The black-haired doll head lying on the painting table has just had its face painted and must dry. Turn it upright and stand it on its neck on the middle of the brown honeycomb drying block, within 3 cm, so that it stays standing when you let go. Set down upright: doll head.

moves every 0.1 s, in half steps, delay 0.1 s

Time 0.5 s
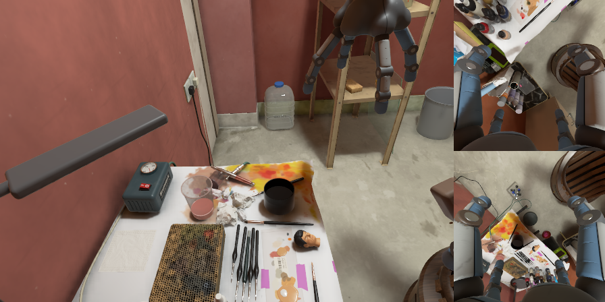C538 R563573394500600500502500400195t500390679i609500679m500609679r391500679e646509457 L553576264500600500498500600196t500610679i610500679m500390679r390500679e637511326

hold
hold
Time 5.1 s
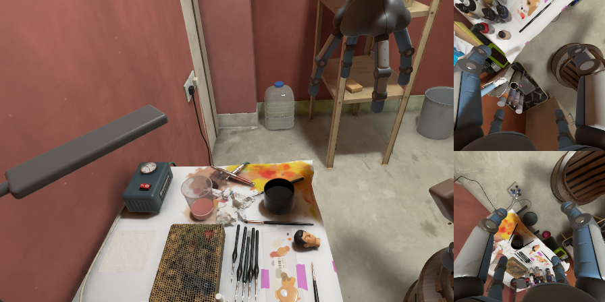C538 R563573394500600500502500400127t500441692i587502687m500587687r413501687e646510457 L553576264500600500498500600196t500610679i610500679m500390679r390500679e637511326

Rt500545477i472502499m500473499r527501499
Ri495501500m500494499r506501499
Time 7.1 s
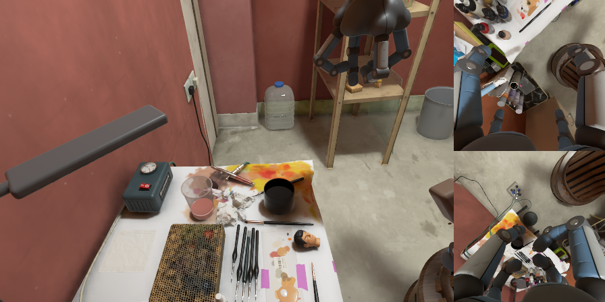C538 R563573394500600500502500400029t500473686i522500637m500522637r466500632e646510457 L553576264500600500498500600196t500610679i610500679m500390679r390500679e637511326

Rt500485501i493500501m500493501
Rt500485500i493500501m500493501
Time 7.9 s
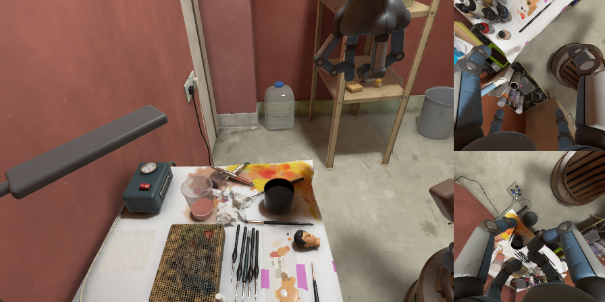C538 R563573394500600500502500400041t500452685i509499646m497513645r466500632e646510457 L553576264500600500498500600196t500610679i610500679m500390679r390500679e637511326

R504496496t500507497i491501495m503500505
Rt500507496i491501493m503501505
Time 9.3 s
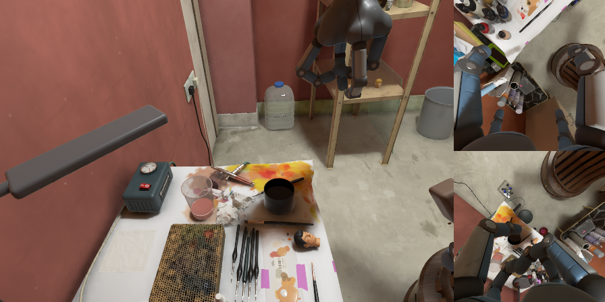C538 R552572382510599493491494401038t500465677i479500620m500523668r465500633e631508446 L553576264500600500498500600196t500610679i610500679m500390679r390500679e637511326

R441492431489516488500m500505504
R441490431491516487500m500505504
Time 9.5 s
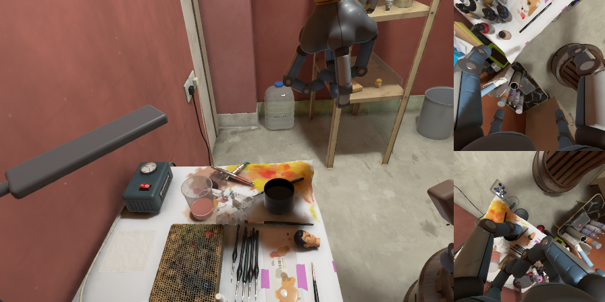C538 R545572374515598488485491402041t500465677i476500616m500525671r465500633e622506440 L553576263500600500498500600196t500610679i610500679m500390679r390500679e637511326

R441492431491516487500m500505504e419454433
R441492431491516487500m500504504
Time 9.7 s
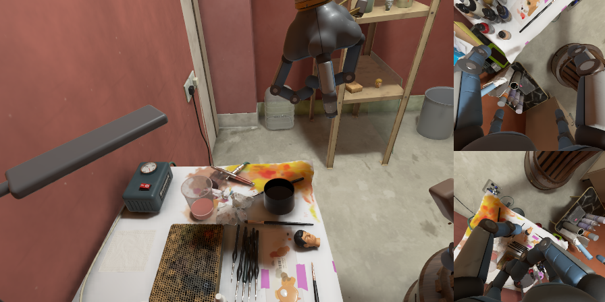C538 R539571366521597484478488403044t500465677i474500614m500528673r466500633e613502433 L553576264500600500498500600196t500610679i610500679m500390679r390500679e637511326

R439492432493516486500m500504504
R445494440494514487500m500503503
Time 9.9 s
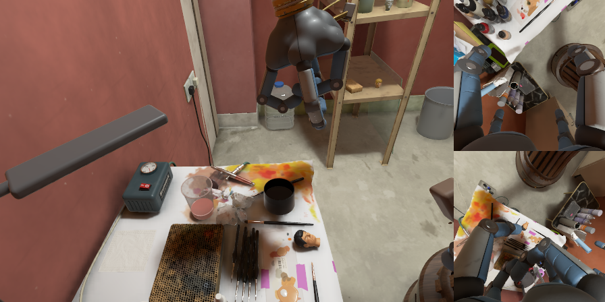C538 R530570357527594478470487405048t500465677i474500613m500532677r466500633e601494420 L553576264500600500498500600196t500610679i610500679m500390679r390500679e637511326

R457494450495512489500
R471494465495510494500
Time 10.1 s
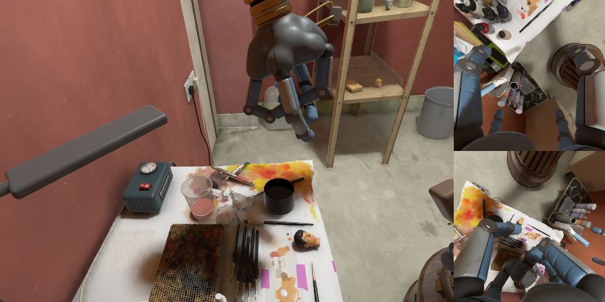C538 R524570350531592475465487407050t500465677i474500613m500534679r466500633e595489411 L553576263500600500498500600196t500610679i610500679m500390679r390500679e637511326

R482494478496506497500 L504498500
R493494490
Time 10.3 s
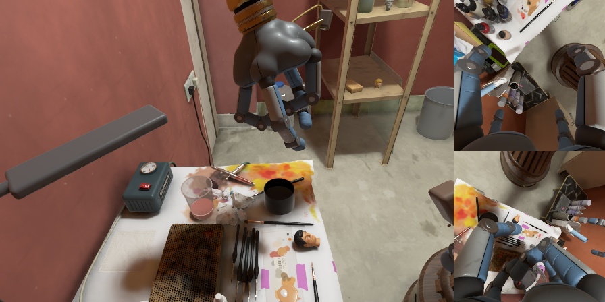C538 R521570347533590472462486409050t500465677i474500613m500535679r466500633e593486407 L553576263500600500498500600196t500610679i610500679m500390679r390500679e637511326

hold
R503498501
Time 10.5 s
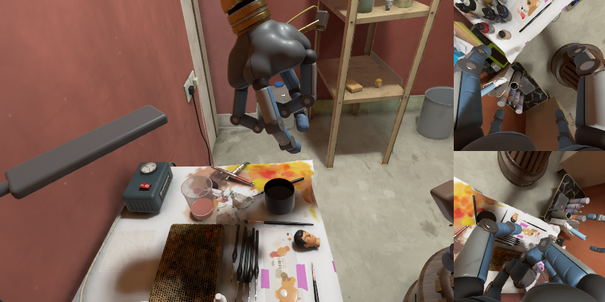C538 R521569346533590472461486409050t500465677i474500613m500535679r466500633e593486407 L553576263500600500498500600196t500610679i610500679m500390679r390500679e637511326

hold
hold
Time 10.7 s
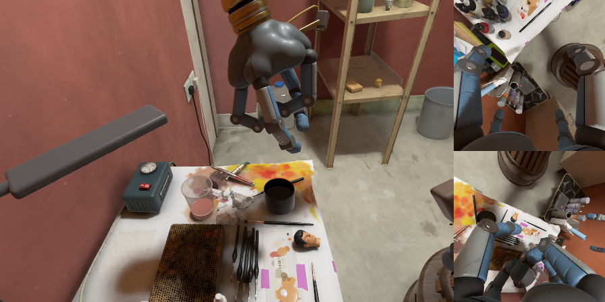C538 R521569346533590472461486409050t500465677i474500613m500535679r466500633e593486407 L553576263500600500498500600196t500610679i610500679m500390679r390500679e637511326

hold
hold
hold
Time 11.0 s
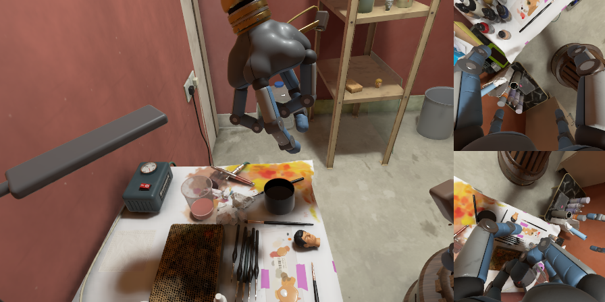C538 R521569346533590472461486409050t500465677i474500613m500535679r466500633e593486407 L553576263500600500498500600196t500610679i610500679m500390679r390500679e637511326

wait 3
R504498500
R504502500
R504506500e492498488 Le490504498
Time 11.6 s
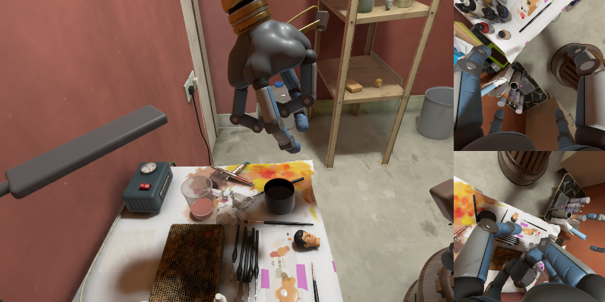C538 R521569346533590472461486409050t500465677i474500613m500535679r466500633e593486407 L553576263500600500498500600196t500610679i610500679m500390679r390500679e637511326

R504510500e493504490 Le489510501
R502512499e493510490 L502496499e489512501
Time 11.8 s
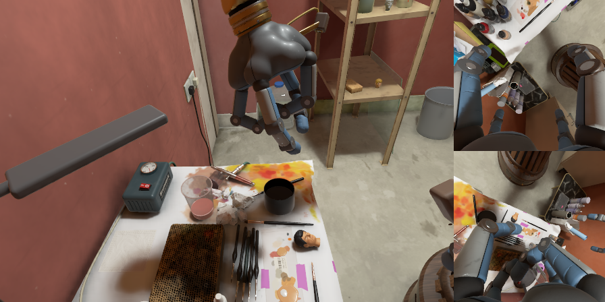C538 R521571346533590472461486409050t500465677i474500613m500535679r466500633e593488407 L553576263500600500498500600196t500610679i610500679m500390679r390500679e637512326

R502516499e494512487 Le487512502
R504520498e494516487 Le487516502
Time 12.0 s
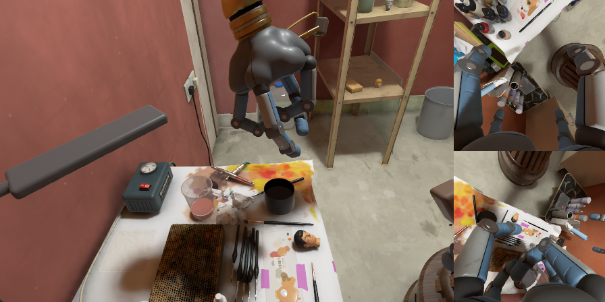C538 R521572346533590472461486409050t500465677i474500613m500535679r466500633e593489407 L553576263500600500498500600196t500610679i610500679m500390679r390500679e637513326

R504524500e494520487 Le487518502
R504528500e494524487 Le486520503
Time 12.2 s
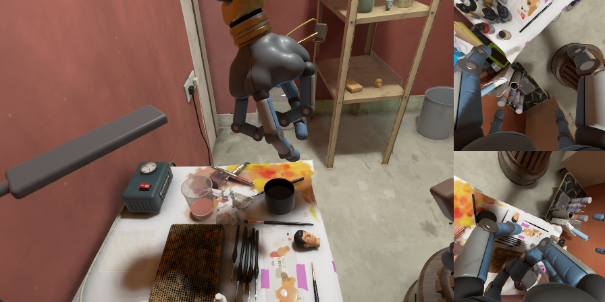C538 R521575346533590472461486409050t500465677i474500613m500535679r466500633e593491407 L553575263500600500498500600196t500610679i610500679m500390679r390500679e636515327

R504530498e494526487 Le484522504
R504534498e492530488 L504498498e483524502
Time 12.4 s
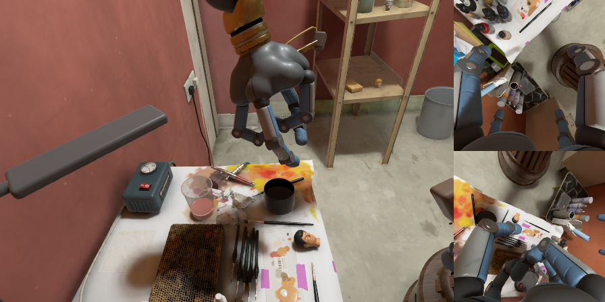C538 R521578346533590472461486409050t500465677i474500613m500535679r466500633e593494407 L553575263500600500498500600196t500610679i610500679m500390679r390500679e635517327

R504536500e493532490 Le483526502
R504538500e495532489 Le481526503
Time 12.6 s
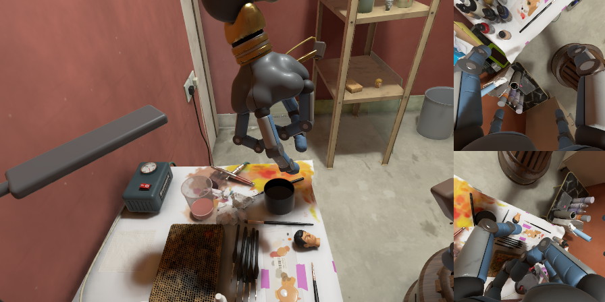C538 R521582346533590472461486409050t500465677i474500613m500535679r466500633e593498407 L553575263500600500498500600196t500610679i610500679m500390679r390500679e634520328

R504538498e494532487 Le481526503
R504540498e493534486 Le481526503
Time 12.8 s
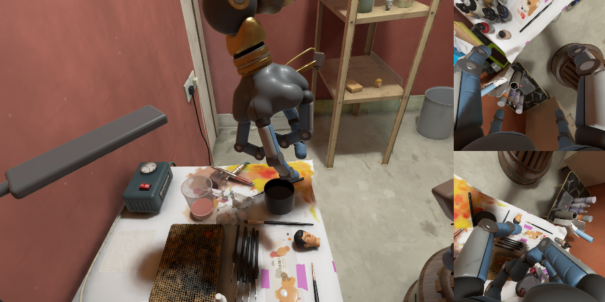C538 R521587346533590472461486409050t500465677i474500613m500535679r466500633e593503407 L553575263500600500498500600196t500610679i610500679m500390679r390500679e633523329

R503540501e495534485 Le480526501
R503542501e495534485 Le480524501
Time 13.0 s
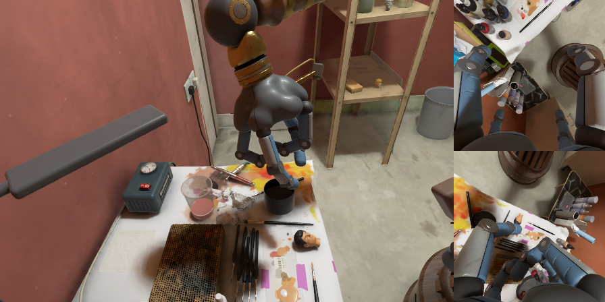C538 R521593346533590472461486409050t500465677i474500613m500535679r466500633e593510407 L553575263500600500498500600196t500610679i610500679m500390679r390500679e631528329

R504542498e493532486 Le480524501
R504542500e494534487 Le480524501
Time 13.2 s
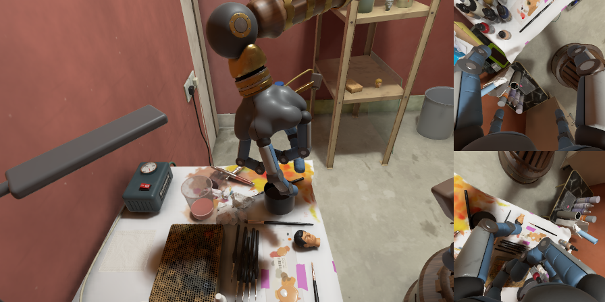C538 R520596346533590472461486409050t500465677i474500613m500535679r466500633e593512406 L553575263500600500498500600196t500610679i610500679m500390679r390500679e631529330

R503538501e494534487 Le480524501
R504538500e494534487 Le480524501
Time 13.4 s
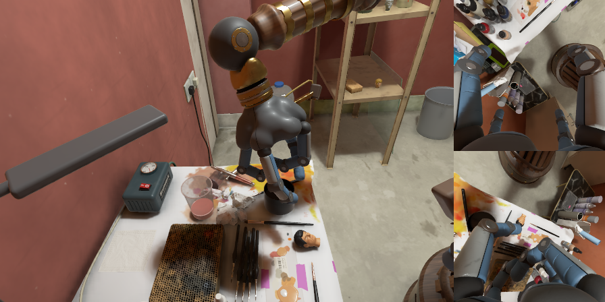C538 R521601346533590472462486409050t500465677i474500613m500535679r466500633e593516406 L553575263500600500498500600196t500610679i610500679m500390679r390500679e629532330

R504536498e495532489 Le479524499
R504536498e495532489 Le479524499
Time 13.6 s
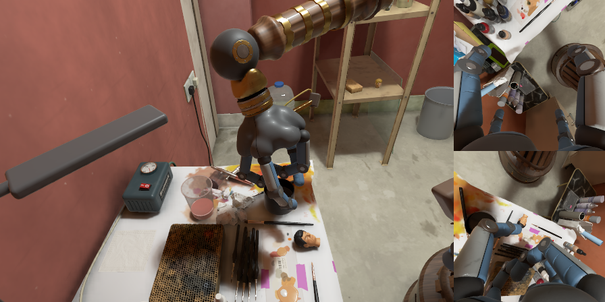C538 R521607346533590472461486409050t500465677i474500613m500535679r466500633e593523406 L553575263500600500498500600196t500610679i610500679m500390679r390500679e627537331

R503534501e495532489 Le479524499
R504532500e494532492 Le480522501
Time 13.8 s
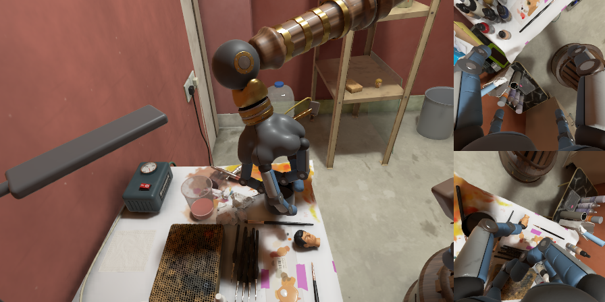C538 R521611346533590472461486409050t500465677i474500613m500535679r466500633e593527406 L553575263500600500498500600196t500610679i610500679m500390679r390500679e625540331

R504530500e494532492 L502500499e480522501
R504526498e494530492 Le479516504
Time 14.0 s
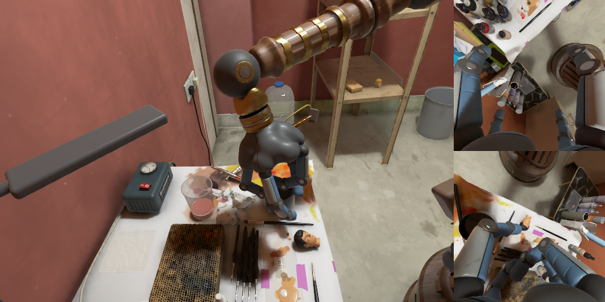C538 R521615346533590472461486409050t500465677i474500613m500535679r466500633e593532407 L553575263500600500498500600196t500610679i610500679m500390679r390500679e624542331

R504522498e493522490 Le480508505
R502520499e494516487 Le483502506
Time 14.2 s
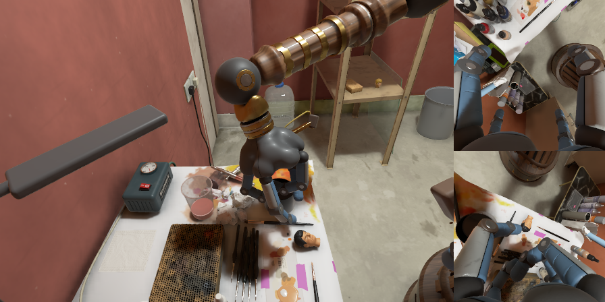C538 R521618346533590472461486409050t500465677i474500613m500535679r466500633e593535407 L553575263500600500498500600196t500610679i610500679m500390679r390500679e622544332

R503516501e494510487 Le487500506
R504512500e494506487
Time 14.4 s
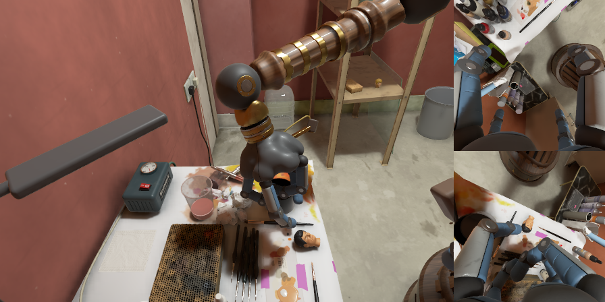C538 R520619346533590472461486409050t500465677i474500613m500535679r466500633e592536407 L553575263500600500498500600196t500610679i610500679m500390679r390500679e621544332

R504508498e494502487
Re494500487 L504502498
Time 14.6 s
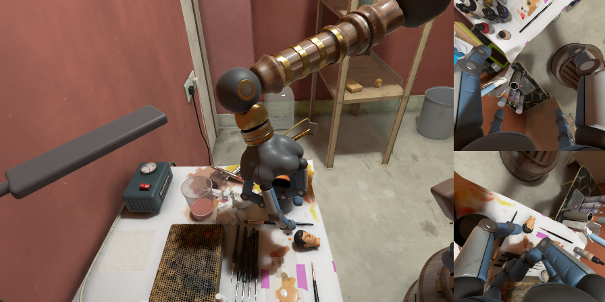C538 R521621346533590472461486409050t500465677i474500613m500535679r466500633e592537407 L553575263500600500498500600196t500610679i610500679m500390679r390500679e621544333

hold
L502500499
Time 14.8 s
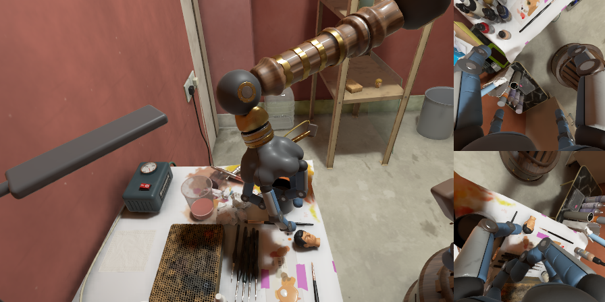C538 R521622346533590472461486409050t500465677i474500613m500535679r466500633e592538407 L553576263500600500498500600196t500610679i610500679m500390679r390500679e620545333

hold
hold
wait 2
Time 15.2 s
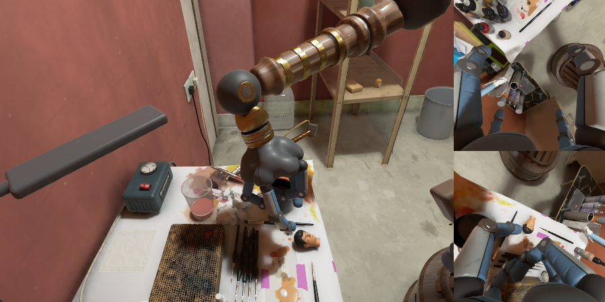C538 R521622346533590472461486409050t500465677i474500613m500535679r466500633e592538407 L553576263500600500498500600196t500610679i610500679m500390679r390500679e620545333

hold
hold
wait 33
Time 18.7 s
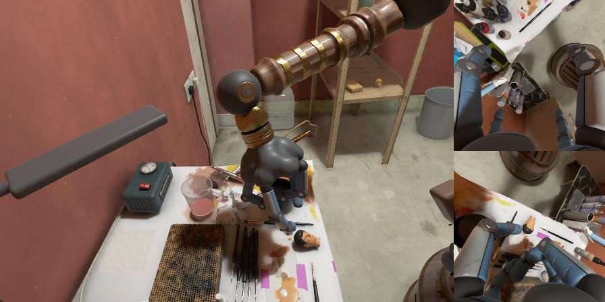C538 R521622346533590472461486409050t500465677i474500613m500535679r466500633e592538407 L553576263500600500498500600196t500610679i610500679m500390679r390500679e620545333

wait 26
R504500500
R507506496
